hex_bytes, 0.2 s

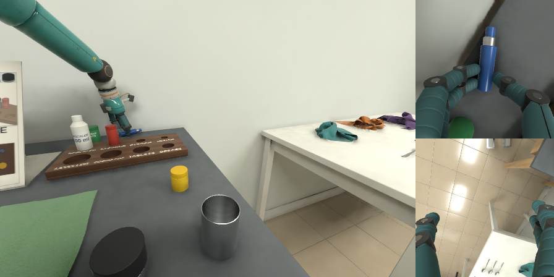R 341 -133 -34, 0 100 0, -70 0 72, 126, tips 0 -75 146, 12 74 147, -12 74 147. L -339 206 633, 3 96 28, 79 15 -60, 17, tips 0 18 146, 12 -14 147, -12 -17 147. Base. Head 46 21. Camera 1078, 0 35 94, 100 0 0

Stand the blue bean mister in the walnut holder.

8008008008008008000008008008008008008008008008007F885C7F07DA81B8A8FBA800800800800800800800800800800800800800800
